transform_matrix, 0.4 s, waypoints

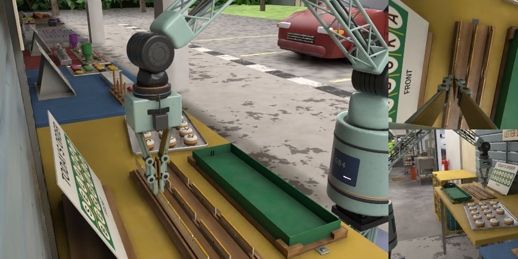R 939 117 61, 0 0 -100, -100 0 0, 1. Camera 1198 912 532, -39 -85 -36, -91 42 -1
matrix: -0.004 -1.000 0.003 0.939 -1.000 0.004 0.001 0.117 -0.001 -0.003 -1.000 0.061; gripper: 0.001

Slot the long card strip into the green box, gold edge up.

matrix: -0.004 -1.000 0.000 0.874 -1.000 0.004 -0.010 0.117 0.010 0.000 -1.000 0.092; gripper: 0.000
